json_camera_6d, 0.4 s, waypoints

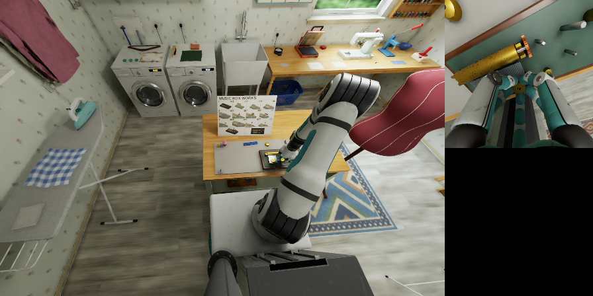R 403 77 985, 0 53 85, 26 82 -52, 19, tips 0 -17 146, 15 -7 146, 11 14 146, -9 16 146, -17 -5 146. Base. Camera 941, 1 -54 -84
{"arm": {"position": [0.403, 0.077, 0.985], "rotation": [0.966, -0.219, 0.140, 0.260, 0.817, -0.515], "gripper": 0.019, "thumb": [0.000, -0.017, 0.146], "index": [0.015, -0.007, 0.146], "middle": [0.011, 0.014, 0.146], "ring": [-0.009, 0.016, 0.146], "little": [-0.017, -0.005, 0.146]}, "base": [0.000, 0.000, 0.000]}

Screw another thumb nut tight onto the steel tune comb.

{"arm": {"position": [0.403, 0.077, 0.984], "rotation": [0.965, 0.224, -0.135, -0.261, 0.815, -0.517], "gripper": 0.004, "thumb": [0.000, -0.005, 0.139], "index": [0.001, 0.005, 0.137], "middle": [-0.004, 0.003, 0.136], "ring": [-0.005, -0.003, 0.136], "little": [0.002, -0.003, 0.136]}, "base": [0.000, 0.000, 0.000]}
